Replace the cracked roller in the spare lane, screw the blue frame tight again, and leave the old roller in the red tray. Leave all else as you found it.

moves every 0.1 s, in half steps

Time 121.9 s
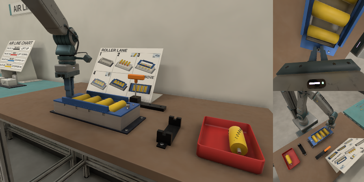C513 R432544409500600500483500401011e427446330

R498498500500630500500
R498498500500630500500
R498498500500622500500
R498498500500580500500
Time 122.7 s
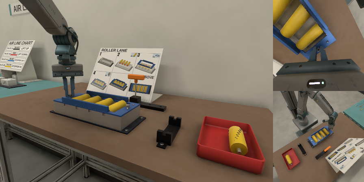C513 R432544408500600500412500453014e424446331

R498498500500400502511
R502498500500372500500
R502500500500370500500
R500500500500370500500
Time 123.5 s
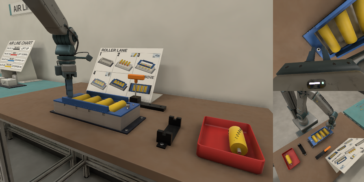C513 R432544409500600500562500422022e428446330

R500500500500370500500
R500500498500370500500
R502500498500370500500
R502500500500370500500
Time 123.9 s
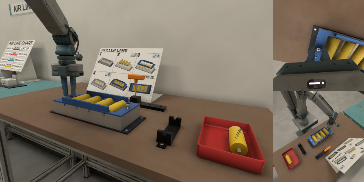C513 R432544408500600500600500500022e431446330

R500500500500370500500
R500500500500370500500
R500498500500370500500
R500500500500370500500
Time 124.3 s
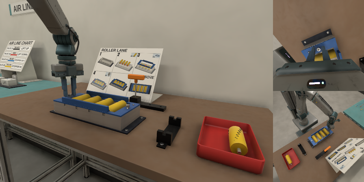C513 R432544409500600500562500578022e433446330

R500500500500370500500
R502500498500370500500
R502498500500370500500
R500500500500370500500
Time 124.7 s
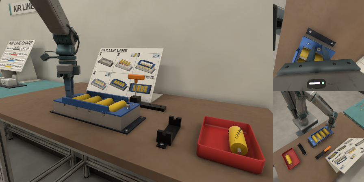C513 R432544408500600500478500597022e436446330

R500500500500370500500
R500500500500370502500
R500500500502378502500e508500499
R500500500502420500500
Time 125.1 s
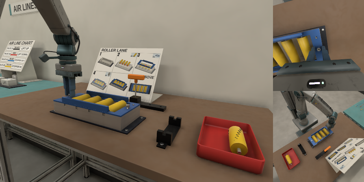C513 R432544409500600500412500547022e439446330

R498500500500466500500
R500500500500494500500
R502500500
hold
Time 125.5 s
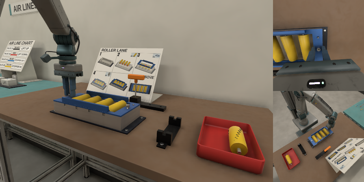C513 R432544408500600500409500541022e439446330

R500498498500528500477
R500500500500574500500
R498500500500612500500
R500500500498628500500
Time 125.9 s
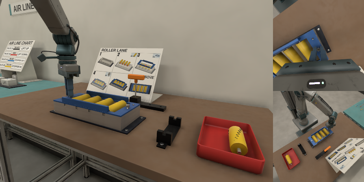C513 R432544409500600501443499582011e437446330

R502500498498630500500
R502500498498630500500
R502500498498630498500
R502500498498630500500
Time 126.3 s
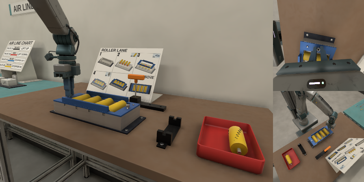C513 R432544409500600500528500596011e434446330

R500500498498630500500
R500500498498630500500
R500500498498630500500
R500500498498630500500
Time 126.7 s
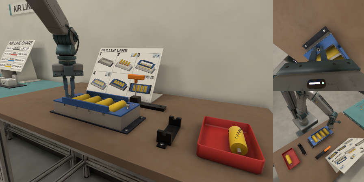C513 R432544409500600500593500538011e432446330

R500500498498630500500
R500500498498630500500
R500500498500632500500
R500500498500630500500
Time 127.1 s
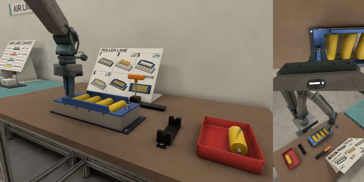C513 R432544409500600500587500451011e430446330

R500500498500630500500
R498500498498630500500
R498500498498630500500
R498500498500630500500
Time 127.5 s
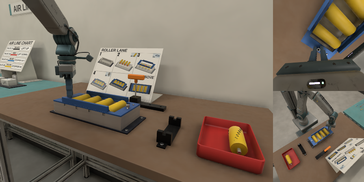C513 R432544409500600500516500401011e427446331

R498500500500630500500
R498500500500630500500
R498500500500630500500
R498500500500630500500
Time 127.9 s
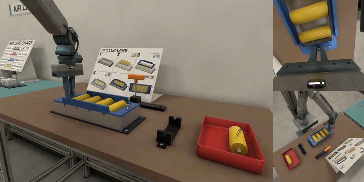C513 R432544409500600500433500426011e425446331

R498498500500604500500
R498498500500556500500
hold
hold
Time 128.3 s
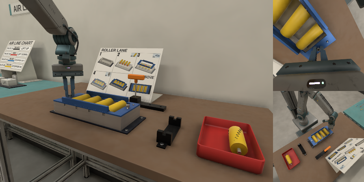C513 R432544409500600500411500454011e424446331

hold
R498498500500450500514
R498498500500400500512
R502500500500370502500
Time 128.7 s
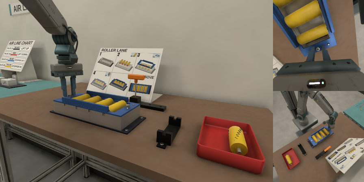C513 R431544408500600500438500422023e424446331

R502500500500370502500
R502500500500370500500
R500500500500370500500
R500500500500370500500
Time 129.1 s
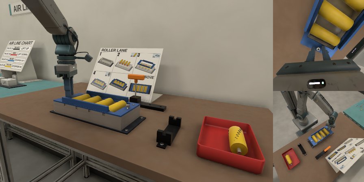C513 R432544409500600500523500403023e427446331

R500500500500370500500
R500500500500370500500
R500500500500370502500
R502500500500370502500
